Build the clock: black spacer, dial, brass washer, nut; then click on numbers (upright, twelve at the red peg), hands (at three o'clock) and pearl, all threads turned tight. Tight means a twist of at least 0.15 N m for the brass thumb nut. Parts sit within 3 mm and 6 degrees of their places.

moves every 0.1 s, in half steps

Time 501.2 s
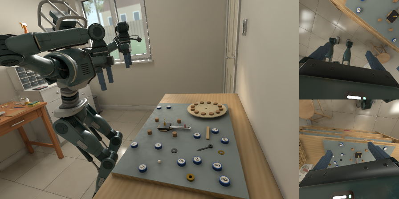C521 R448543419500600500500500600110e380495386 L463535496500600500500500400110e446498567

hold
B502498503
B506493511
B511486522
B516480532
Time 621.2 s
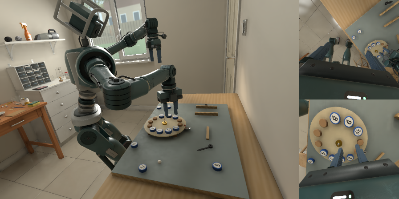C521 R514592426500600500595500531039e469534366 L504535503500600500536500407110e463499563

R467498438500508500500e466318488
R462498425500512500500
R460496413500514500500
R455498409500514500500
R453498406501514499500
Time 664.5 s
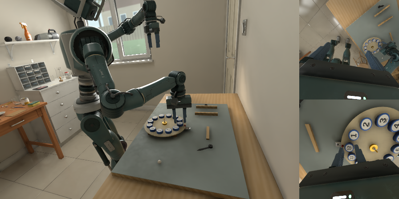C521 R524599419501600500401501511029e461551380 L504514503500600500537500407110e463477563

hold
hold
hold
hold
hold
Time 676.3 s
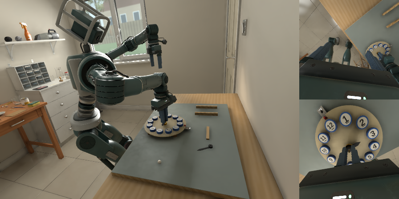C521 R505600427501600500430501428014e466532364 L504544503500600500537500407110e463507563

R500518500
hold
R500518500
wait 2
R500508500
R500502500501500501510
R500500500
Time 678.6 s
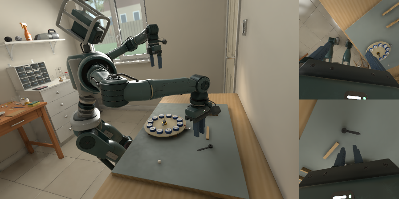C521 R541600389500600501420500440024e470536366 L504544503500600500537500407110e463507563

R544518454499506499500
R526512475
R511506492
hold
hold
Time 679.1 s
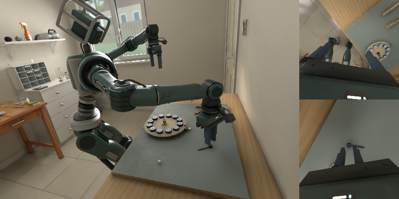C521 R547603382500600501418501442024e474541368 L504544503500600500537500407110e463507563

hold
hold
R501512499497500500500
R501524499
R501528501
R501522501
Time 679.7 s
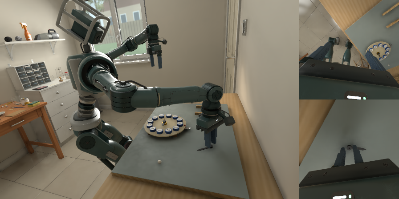C521 R548607382500600499418500442024e474542369 L504544503500600500537500407110e463507563

R500514500
hold
R500502500500502500500
R500500500500502500476
hold
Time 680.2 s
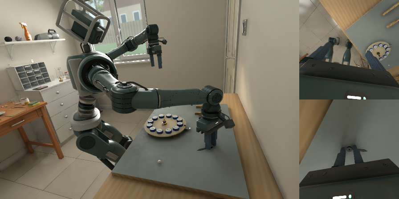C521 R548608382500600500418500443024e475543369 L504544503500600500537500407110e463507563

R500500500
hold
hold
hold
R499478501500498500500
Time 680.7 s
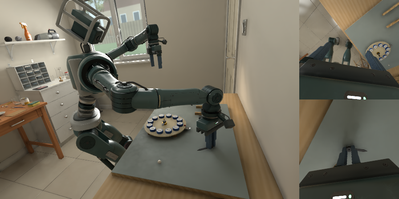C521 R548608382500600499418500443014e475543369 L504544503500600500537500407110e463507563

R494456506500492500500
R481442521500466500500
R466440539501438501500
R453446552501418501500
R444456558501406501500
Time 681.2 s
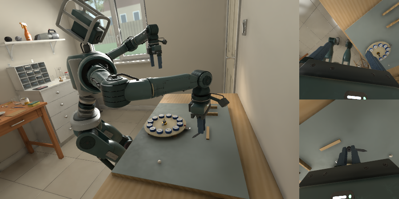C521 R540593391501600499455500411014e470536366 L504544503500600500537500407110e463507563

R442476560500400503500
R440492562500398503500
R442502563501400501500
R443502562501400501500
R442502563501398501500
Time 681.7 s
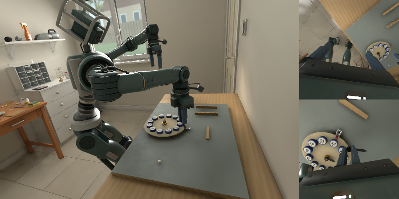C521 R524592408501600499546499411014e464529363 L504544503500600500537500407110e463507563

R440500562501398501500
R442500560501400501500
R444500560501402501500
R447500558500408503500
R456500549499420501500
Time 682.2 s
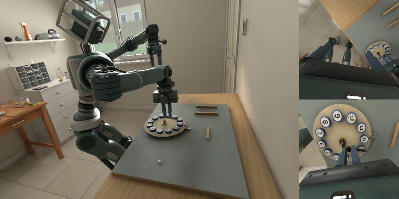C521 R509592424500600499598500481014e464529363 L504544503500600500537500407110e463507563

R470502532500446500500
R484506518501470501500
R493504507501488501500
hold
R500500500
hold
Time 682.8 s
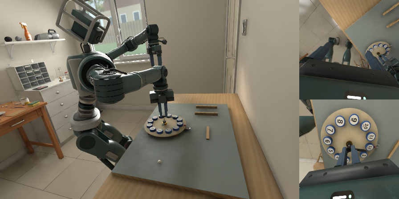C521 R505592427500600500600500501014e466531364 L504544503500600500537500407110e463507563

hold
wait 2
R501504499
R500506497
R500506497
R500506500
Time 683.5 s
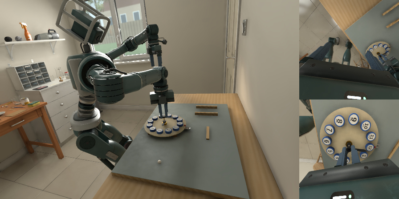C521 R505593427500600500600500501014e466531364 L504544503500600500537500407110e463507563

R500504500
hold
hold
R500502500
hold
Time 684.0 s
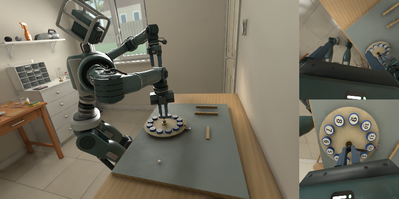C521 R505594427500600499600500501014e466531364 L504544503500600500537500407110e463507563

R500506500
R500508500
hold
R500502500
hold
hold
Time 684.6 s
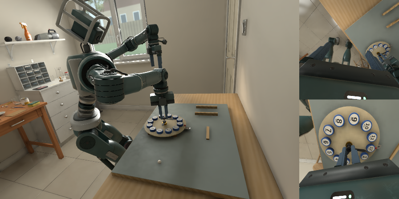C521 R505595427500600500600500501014e466531364 L504544503500600500537500407110e463507563

R500508500
R500516500
R500518500
R499516499
R499514499
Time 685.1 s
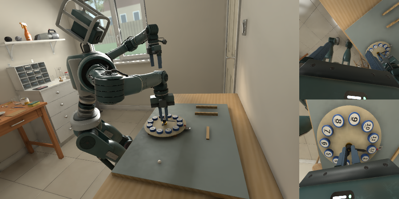C521 R505598427501600500600499501014e466532364 L504544503500600500537500407110e463507563

R499518499
R499520499
hold
hold
R499508499
R499502499501500501510
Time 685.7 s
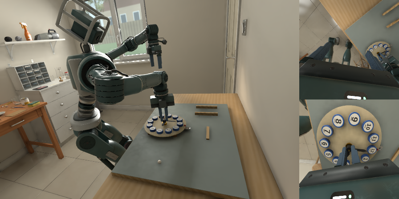C521 R505598427500600500600500501014e466532364 L504544503500600500537500407110e463507563

R499500499
hold
hold
R500496500
R501478499
R500462492
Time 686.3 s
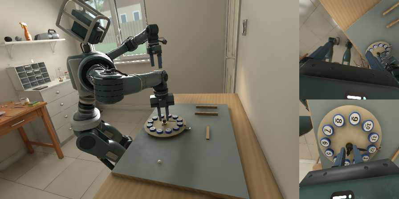C521 R505596427500600500600500501024e465531364 L504544503500600500537500407110e463507563

R493470462500502500500e462460487
R488488428
R485498402500504500500
R482502388499504501500
R481502381500504500500
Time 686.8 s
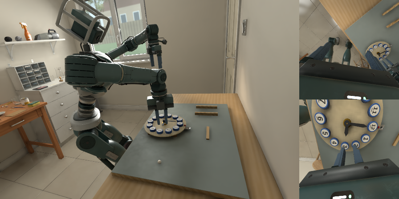C521 R502592407500600500600500499024e448514361 L504544503500600500536500407110e463507563

R480508382500504500500
R480524382500504500500
R481540384500504500500e462484504
R482540391499504499500e473498501
R485530405497504500500
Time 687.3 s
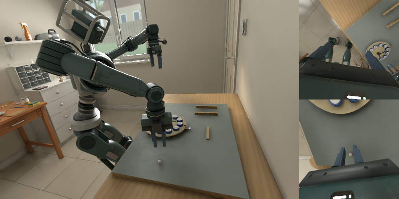C521 R497599376501600500600499495024e434505362 L504544503500600500537500407110e463507564

R488518436
R493510465
R499504487500500500500
hold
hold
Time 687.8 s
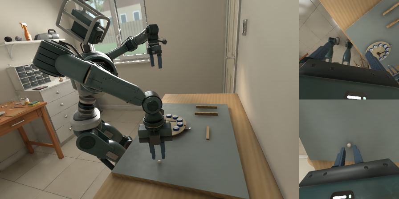C521 R496602367500600500600500494024e433505362 L504544503500600500537500407110e463507563

hold
hold
R499516501
R500530503
R501532501
R500524500
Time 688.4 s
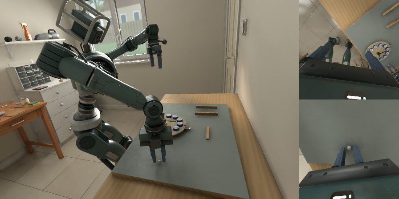C521 R496607367500600500600500494024e436507361 L504544503500600500537500407110e463507563

R500514500
hold
R500502500
R500500500500500500476
hold
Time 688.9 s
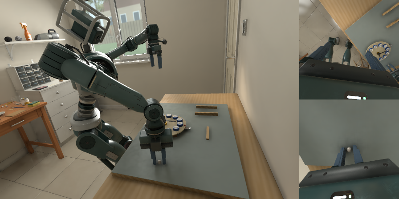C521 R496609367500600500600500494020e437508361 L504544503500600500537500407110e463507563

R500500500
hold
hold
hold
R500480500
R500458503
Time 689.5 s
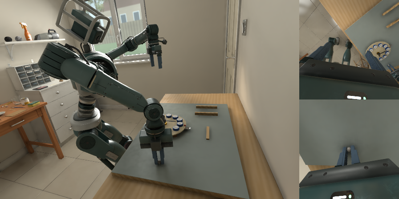C521 R496607367500600500600500494012e436507361 L504544503500600500537500407110e463507563

R503442525
R510438552
R516446585e501496501
R519460610
R519478625
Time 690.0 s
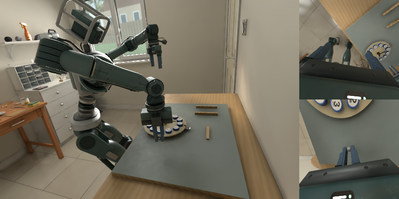C521 R499593384500600499600500494012e435504362 L504544503500600500537500407110e463507563

R520494626
R520500626
R520502623
R519502616
R518504601
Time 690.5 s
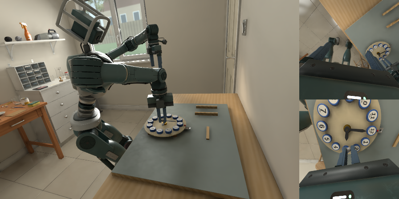C521 R504592417500600499600500494012e456520361 L504544503500600500537500407110e463507563

R511506568
R505506537
R501504516
hold
hold
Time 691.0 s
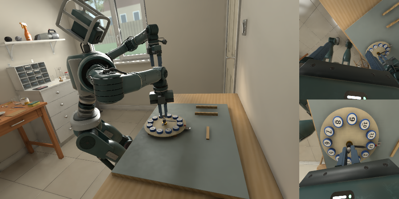C521 R505593427500600500600500494012e466531364 L504544503500600500536500407110e463507563

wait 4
R501502499
R501506499
hold
hold
hold
R501500501
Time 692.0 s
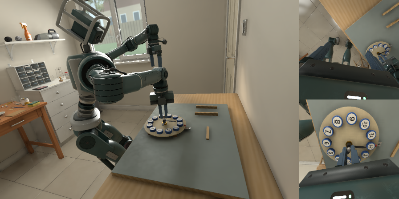C521 R505594427500600500600500494012e465531364 L504544503500600500537500407110e463507563

R500502503
R500506503
R500508500
hold
R500502500
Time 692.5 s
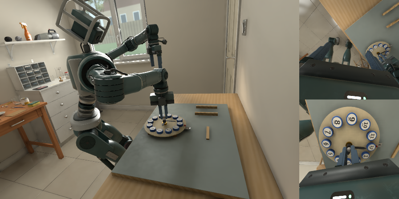C521 R505595427500600500600500494012e466531364 L504544503500600500537500407110e463507563

hold
hold
R500506500
R500512500
R500514500
R500518500
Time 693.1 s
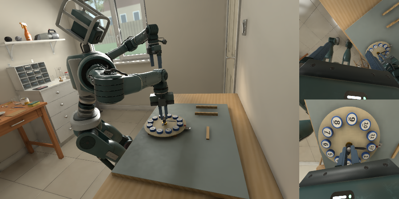C521 R505596427501600500600499494012e466531364 L504544503500600500536500407110e463507563

hold
hold
hold
R500508500
R500502500500500503510
R500500500
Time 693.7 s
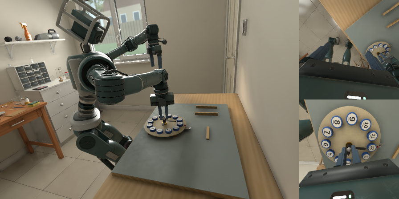C521 R505596427499600500600501494021e466532364 L504544503500600500537500407110e463507563

hold
hold
R500494500
R500474500
R497450494
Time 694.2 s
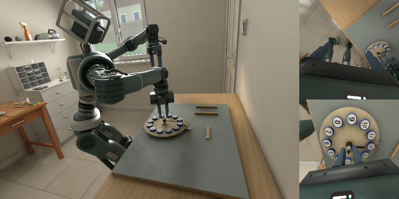C521 R505592427500600500600500494022e466531364 L504544503500600500537500407110e463507563

R483442474
R466448452500502500538e427422480
R455468432e398408482
R448486422e386412492
R447484420
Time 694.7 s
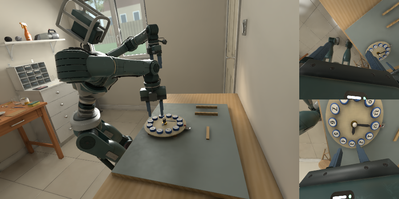C521 R495583411500600499600500493048e446512361 L504544503500600500536500407110e463507563

R448474422
R451468428500500500500
R458468435
R471476456
R485486476
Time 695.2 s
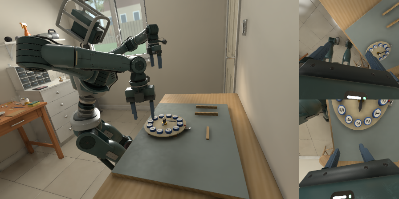C521 R484576396500600500600500493060e419501365 L504544503500600500537500407110e463507563

R494496489
R499500496
hold
hold
hold
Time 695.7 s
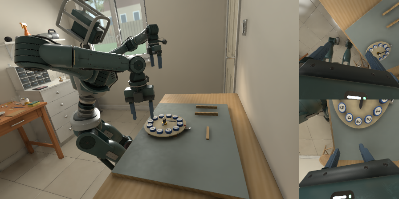C521 R484575395500600499600500493060e417501366 L504544503500600500537500407110e463507563

hold
hold
hold
hold
hold
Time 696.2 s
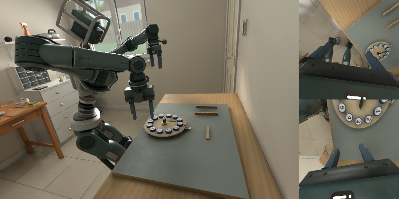C521 R484575395500600499600500493060e418501366 L504544503500600500537500407110e463507563

done
